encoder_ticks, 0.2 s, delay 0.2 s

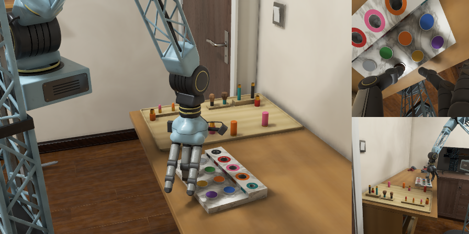R joints 88 48 33 129 103 -28 -24, 301 -417 50, -4 -4 -100, -82 -57 6, 37, tips 0 -29 173, 30 125 157, 0 31 178, -30 125 157. Torso joints 609. Camera -374 -1220 690, 56 72 -41, 78 -63 -4
3044,2595,2429,3518,3224,1727,1773,37,0,-29,173,30,125,157,0,31,178,-30,125,157,609

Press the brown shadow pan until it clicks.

3042,2562,2445,3526,3259,1696,1758,42,0,-34,178,30,124,157,0,29,178,-30,124,158,608
